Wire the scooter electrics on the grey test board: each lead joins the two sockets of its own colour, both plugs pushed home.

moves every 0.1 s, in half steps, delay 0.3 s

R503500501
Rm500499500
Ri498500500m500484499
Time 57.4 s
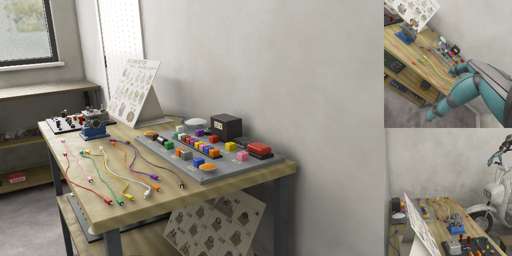C515 R347504483500600500593500538080t513490603i518589604m503590605e268476522

Ri496500500m500463488
Ri496500500m501452468
Ri497500500m502463463
Rm502483472
hold
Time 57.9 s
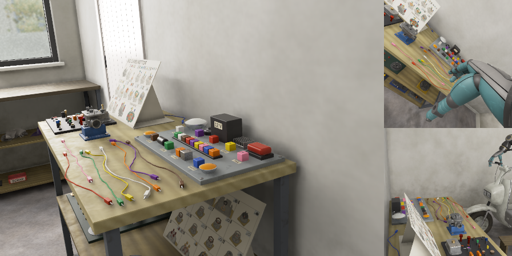C515 R347504483500600500593500538069t513490603i515589604m504554594e268476522

Rm500498494
Rm500500496
Re509490514
Re526478531
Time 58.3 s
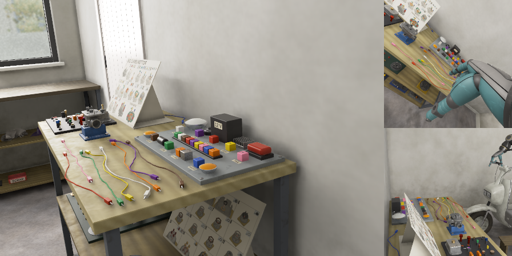C515 R347504483500600500593500538060t513489603i513589604m505537566e268476522

Rm500500499e540468548
Re549468551
Re554470551
Re559476547
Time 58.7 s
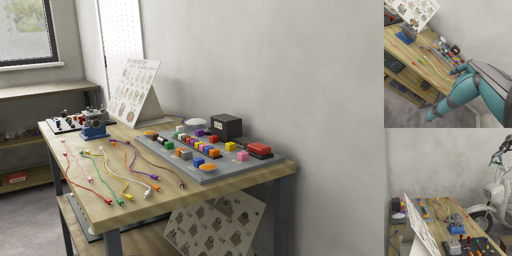C515 R347504483500600500593500538061t513489603i513589604m505537563e272473527

Re562482544
hold
hold
hold
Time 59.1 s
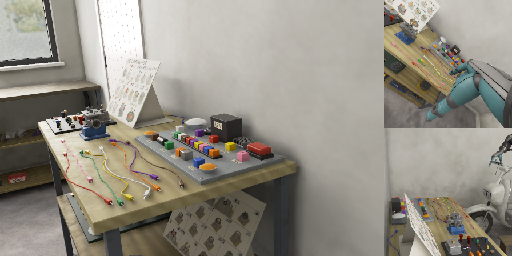C515 R347504483500600500593500537060t513489603i513589604m505537562e282468536

hold
hold
R503504503t500503501i500497501
R507510508t500509501i500492501
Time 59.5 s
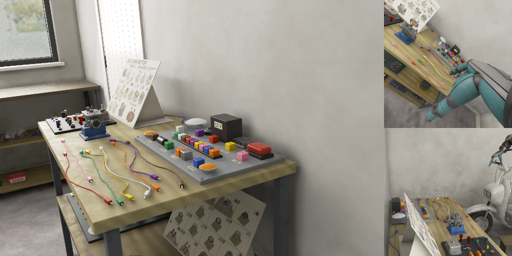C515 R347504483500600500593500538060t513489603i513589604m505537562e284468537

R515524518504502501500t500511501i500489501
R525542529506502500500t500512500i500488500
R534564543509504501500t500511500i500488500
R542582555511506500500t500512500i500487500
R547592562513506500500t500514500i500487500
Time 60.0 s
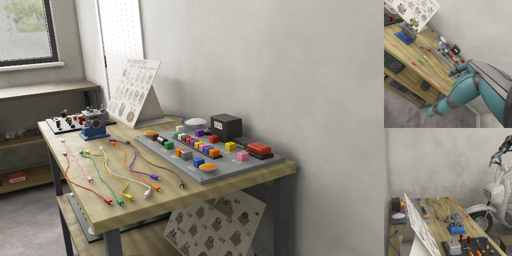C515 R348507485500600502593499537046t513499605i513579605m505537562e283468538

R550594565513506500500t500512500i500488500
R550596565513506500500t500510500i500495500
R551596567513506502500t500507500i500496500
R550596565513506502500t500502500i499497500
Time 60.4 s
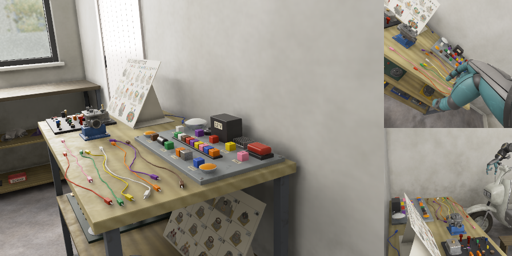C515 R356522496500600509594497534024t513513605i513564605m505537562e281468538

R550596565513506500500i500499500
R550596565513506500500t500507498i500492498m500500499
R550594563513506500500t500502500i500498500m499500500
R545586556511506500500t500506499i500495499m500500499
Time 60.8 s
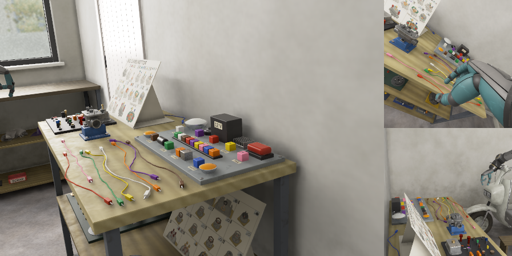C515 R365541509499598518595495530014t513520605i513558605m505537562e291467541

R538574548510506499500t500498501i500502501m500500501
R527554535508506499500
R519534523
R508516512
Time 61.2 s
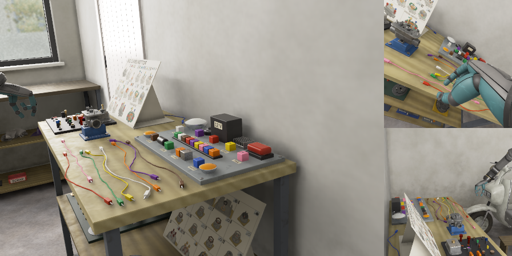C515 R374558521499597525596494526008t513524604i513554605m505537562e312470550

hold
hold
hold
hold
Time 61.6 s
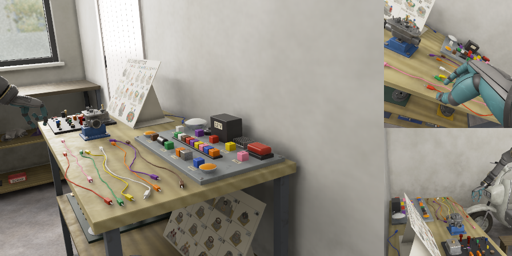C515 R376564525500596528597493524011t513522605i513556605m505536563e316472551

hold
R502498499
R504498501
hold
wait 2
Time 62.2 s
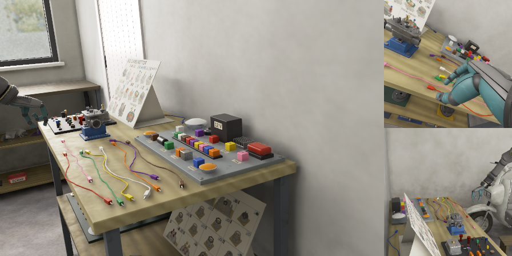C515 R377564525501596528597493524012t513522605i513556605m505536563e316472551

B501499500
B505494503
B514484509
R503500497502500499500 B525473515
R507502495 B533464519
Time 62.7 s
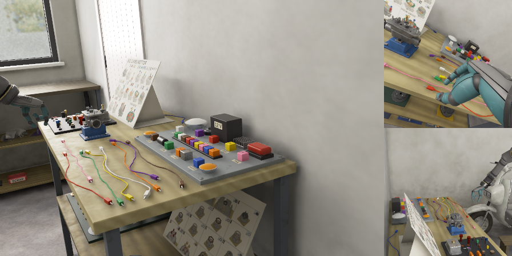C515 R377564525501596528597493524012t513522605i513556605m505536563e317472551

B538458521
B539457522
B537460521
B530467517
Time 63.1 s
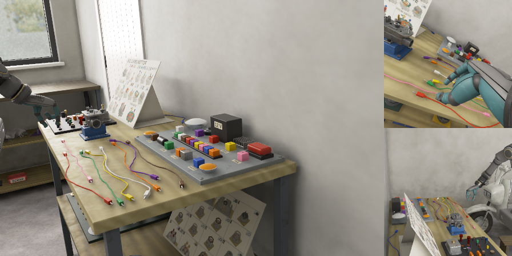C515 R393564522500596528596492528012t513522605i513556605m505536563e334472545

B522476513
B512487507
hold
hold
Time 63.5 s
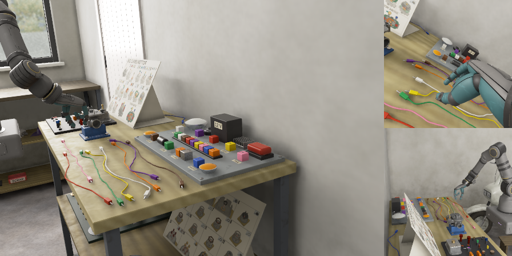C515 R414564520498596528594492533012t513522605i513556605m505536563e351472540

hold
hold
R504500501
R507500508
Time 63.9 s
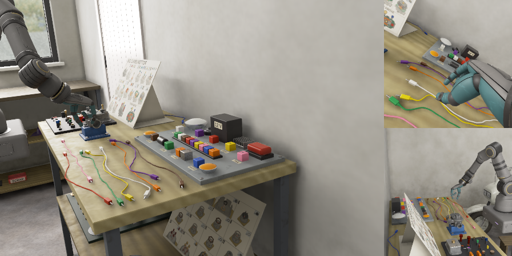C515 R416564520498596528594492534012t513522605i513556605m505536563e353472539

R515502520504502501500
R532504538509506501500
R549506555513508500500
R564508573517510500500
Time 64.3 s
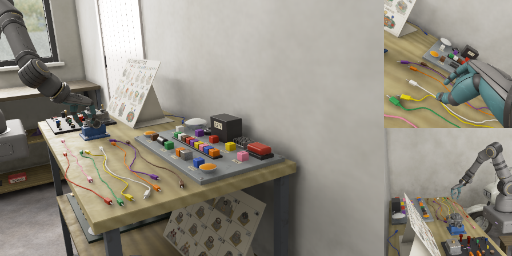C515 R416564521498596529594492534012t513522605i513556605m505536563e353472540

R573510587519512500500
R579510593522514501500
R580512595522514501500
R580512595522514501500e537534538
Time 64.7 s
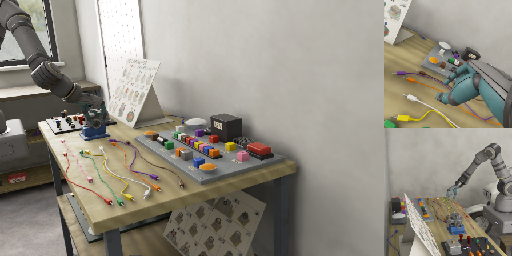C515 R426565532499593537595490528012t513522605i513556605m505536563e358475544

R580512595522514501500
R580512597523514500500
R582514596523514500500
R580516595522516501500
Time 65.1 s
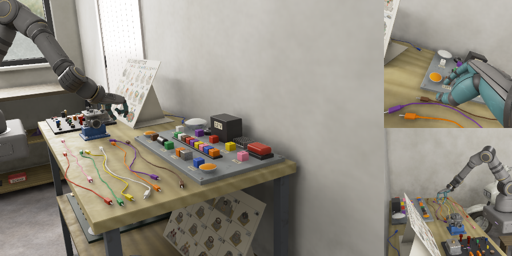C515 R441567550501587549598488518012t513522605i513556605m505536563e364481550

R580518595522516501500
R580518595522514501500
R580522595523514500500
R580524595523514500500
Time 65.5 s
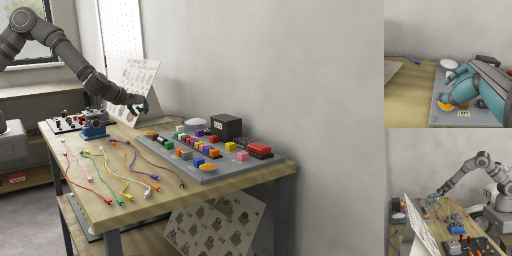C515 R456570569505579561599488507012t513522605i513556605m505536563e371489556

R577528594522514501500
R574534591522514501500
R568540586522514501500
R552544569517512500500
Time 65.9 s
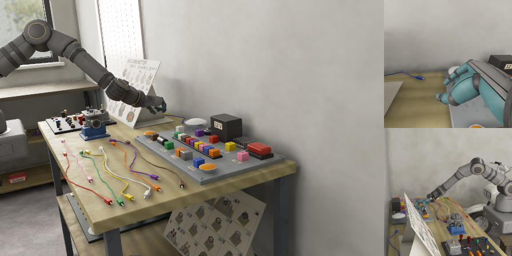C515 R470574588510569571599489497012t513522605i513556605m505536563e378501560

R534542550513508500500
R518532528
R509522514504504499500
R503510503
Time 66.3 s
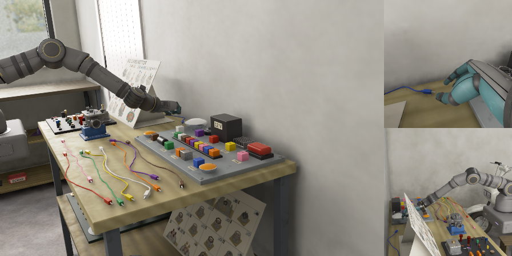C515 R482581603514560578599492489012t513522605i513556605m505536563e384516562

hold
hold
hold
hold
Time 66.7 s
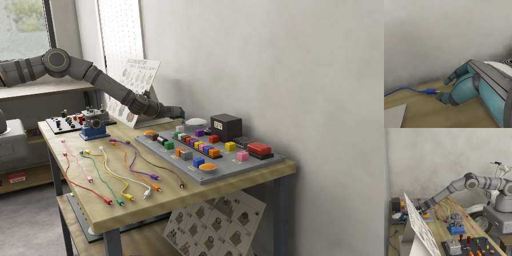C515 R483585606516558580599491486012t513522605i513556605m505536563e384520562

hold
hold
R499500498
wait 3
R503502509
R507506521500502500500
R513514538500504500500
R518522547500506500500
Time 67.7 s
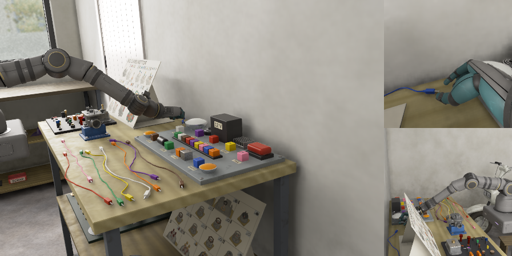C515 R483585606516558580599491486012t513522605i513556605m505536563e385520562

R516528541500506500500
R512530528500506500500
R506522513
R503512503
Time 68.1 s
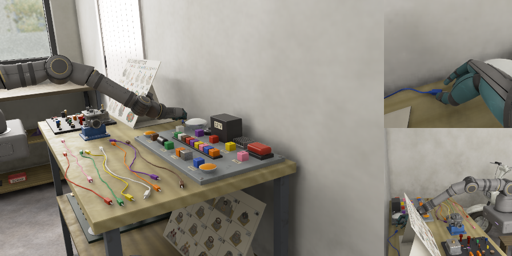C515 R486589614518559579598491483012t513522605i513556605m505536563e385528563

R500504500
hold
hold
Rt499504500i500497500
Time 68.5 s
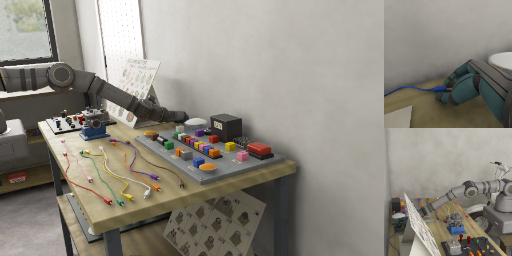C515 R487592616520559579598491482012t514522605i513556605m505536563e385533563

Rt499506500i500495500
Ri500495500
Rt498506500i500495500
Rt498505500i500495500
Rt498505500i500494500
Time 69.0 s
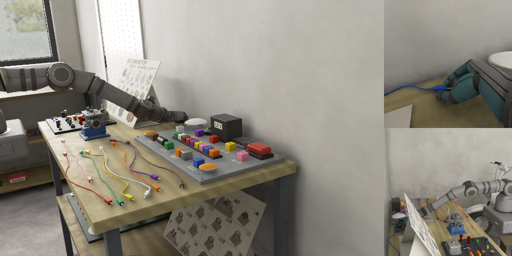C515 R487592616520559579598491482005t514527605i513553606m505537563e385533564

Rt498503499i500497499
Rt499508497i501493497m500500498
Rt500513495i502488495m500500497
Rt500510496i502491497
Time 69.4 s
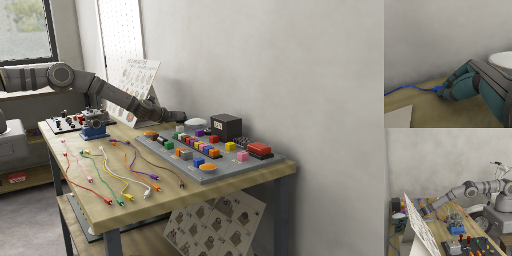C515 R487592616520559579598491482001t514529605i513550606m505537563e385532564

Rt499506498i501495498m500500497
Rm500500497
hold
Rm500500497
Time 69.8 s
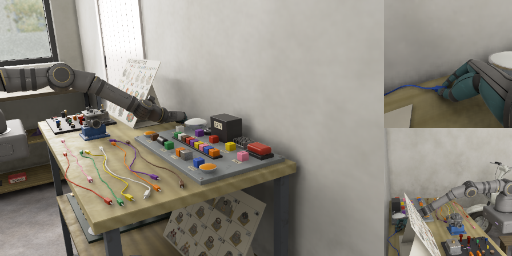C515 R487592616520559579598491482000t514530604i514549605m505537560e385533564

hold
hold
R503494497
R506486492
R512470481
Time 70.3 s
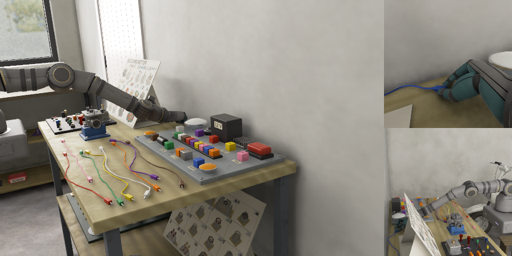C515 R487592616520559579598491482000t514530604i513549605m505537556e385533564

R519456470500498500500
R529440450501498502500
R537428430501498502500
R535424412501498502500
